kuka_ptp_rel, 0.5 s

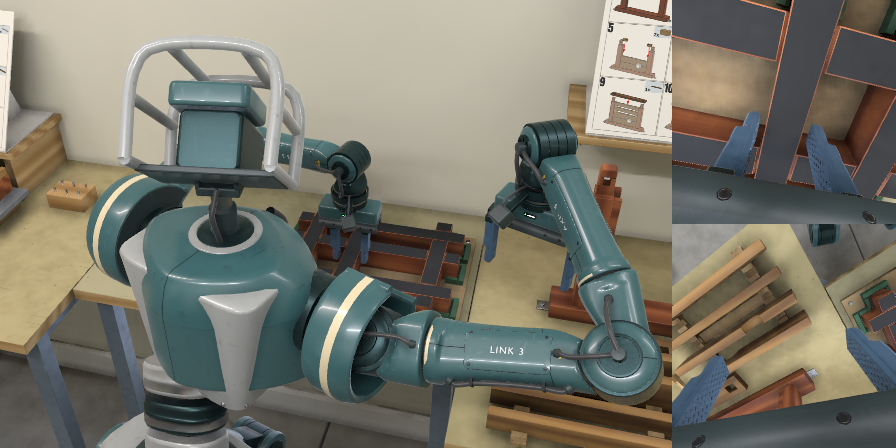R joints 134 75 -96 118 -61 116 -131, 310 -333 233, 0 0 -100, 0 100 0, 110. L joints 88 25 -85 109 -91 94 -76, 390 45 40, 0 0 -100, -34 94 0, 44. Torso joints 253. Base. Camera -558 -625 948, 65 48 -58, 58 -81 -2

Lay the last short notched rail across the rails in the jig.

R: PTP_REL {A1 0.00, A2 0.05, A3 0.00, A4 0.09, A5 0.00, A6 -0.02, A7 0.04}
L: PTP_REL {A1 9.24, A2 1.52, A3 4.46, A4 2.78, A5 11.19, A6 4.72, A7 2.77}
